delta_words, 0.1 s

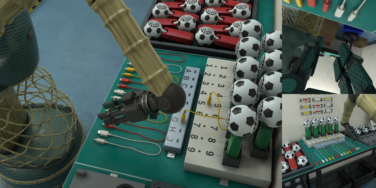R -139 772 651, -82 53 24, -28 0 -96, 32. Camera 889, -4 73 69, 100 5 0

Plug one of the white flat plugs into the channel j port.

R left 10 down 35 away 1 tipaway 2 tipleft 6
